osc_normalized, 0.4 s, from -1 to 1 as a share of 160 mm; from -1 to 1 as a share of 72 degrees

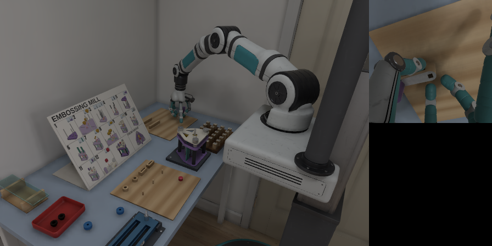R 670 -321 43, -1 1 -100, 93 37 0, 33, tips 0 -25 146, 112 -36 130, 14 20 147, -14 20 147, -113 -37 129. Base. Camera -65 792 686, 47 -75 -46, -83 -55 5

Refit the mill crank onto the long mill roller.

[-0.003, -0.001, -0.066, 0.000, 0.000, 0.000, 0.79, 0.000, 0.049, 0.000, 0.000, 0.000, 0.000, -0.025, -0.038, 0.001, 0.025, -0.040, 0.001, 0.000, 0.000, 0.000, 0.000, 0.000, 0.000]
